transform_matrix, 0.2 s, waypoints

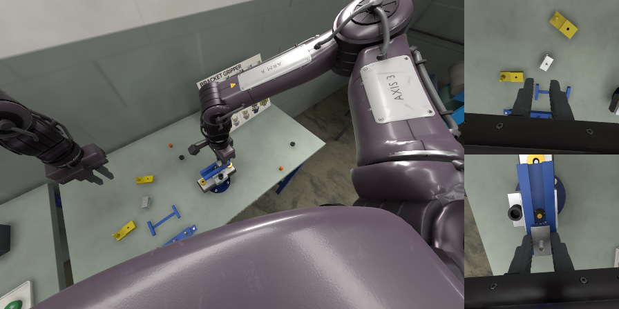R 426 -72 160, 1 -1 -100, 94 34 1, 23. L 432 303 231, 0 0 -100, 34 -94 0, 21. Base. Camera 123 -19 678, 52 -16 -84, -30 -96 0
right matrix: -0.339 0.941 0.010 0.426 0.941 0.339 -0.009 -0.072 -0.011 0.006 -1.000 0.160; gripper: 0.023
left matrix: 0.940 0.342 0.002 0.432 0.342 -0.940 -0.001 0.303 0.002 0.001 -1.000 0.231; gripper: 0.021
base: 0.000 0.000 0.000

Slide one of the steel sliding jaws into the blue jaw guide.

right matrix: -0.339 0.941 0.008 0.426 0.941 0.339 -0.007 -0.071 -0.010 0.005 -1.000 0.160; gripper: 0.000
